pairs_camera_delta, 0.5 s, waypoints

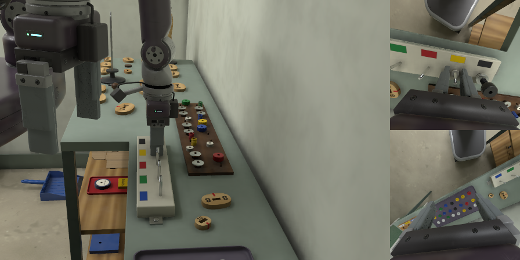R -145 -8 456, -5 92 39, 20 -37 91, 94. L -90 40 926, -6 92 39, -13 -39 91, 27. Base. Camera 442, 5 -92 -39

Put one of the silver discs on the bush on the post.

R: position x=+0 y=+0 z=+0 | L: position x=+5 y=-62 z=-17 rotation rx=-0.1 ry=+1.0 rz=+0.3 grip=+8 | base forward=+0 left=+0 turn_left=+0.0
